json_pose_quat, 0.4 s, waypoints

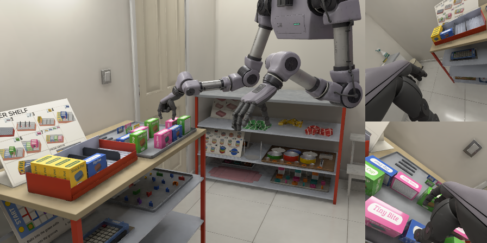R 487 -446 138, 0 0 -100, 68 -74 0, 36, tips 15 12 124, 24 81 126, 5 44 74, -11 40 66, -27 38 60. L 379 279 268, 0 0 -100, -100 0 0, 96, tips 15 12 123, 26 -105 124, 5 -106 125, -16 -106 122, -40 -102 103. Base. Camera 900 1267 558, -27 -93 -25, -96 28 -1
{"right": {"position": [0.487, -0.446, 0.138], "rotation": [0.002, -0.932, -0.364, 0.000], "gripper": 0.036, "thumb": [0.015, 0.012, 0.124], "index": [0.024, 0.081, 0.126], "middle": [0.005, 0.044, 0.074], "ring": [-0.011, 0.040, 0.066], "little": [-0.027, 0.038, 0.060]}, "left": {"position": [0.379, 0.279, 0.268], "rotation": [0.000, 0.707, -0.707, -0.001], "gripper": 0.096, "thumb": [0.015, 0.012, 0.123], "index": [0.026, -0.105, 0.124], "middle": [0.005, -0.106, 0.125], "ring": [-0.016, -0.106, 0.122], "little": [-0.040, -0.102, 0.103]}, "base": [0.000, 0.000, 0.000]}

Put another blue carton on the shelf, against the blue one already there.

{"right": {"position": [0.488, -0.446, 0.138], "rotation": [0.001, -0.932, -0.363, 0.000], "thumb": [0.015, 0.011, 0.124], "index": [0.023, 0.081, 0.126]}, "left": {"position": [0.380, 0.280, 0.268], "rotation": [0.000, 0.707, -0.707, 0.000]}, "base": [-0.033, -0.016, -0.034]}
